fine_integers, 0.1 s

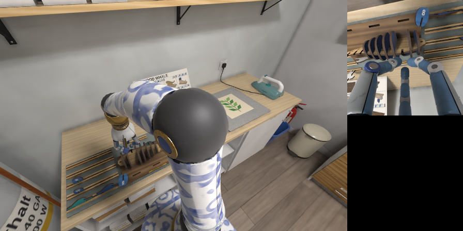R 441 99 210, 15 1 -99, 63 77 10, 13, tips 0 -16 147, 12 7 146, -12 7 146. Base. Camera 12 110 731, 64 -36 -68, -50 -87 0
44118,9945,20969,10102,28267,906,1300,0,-1585,14661,1211,683,14596,-1204,665,14636,0,0,0

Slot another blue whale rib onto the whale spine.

42916,12734,19148,11253,25904,1976,2472,0,-2007,14685,1750,1025,14661,-1737,991,14693,-1,-3,0
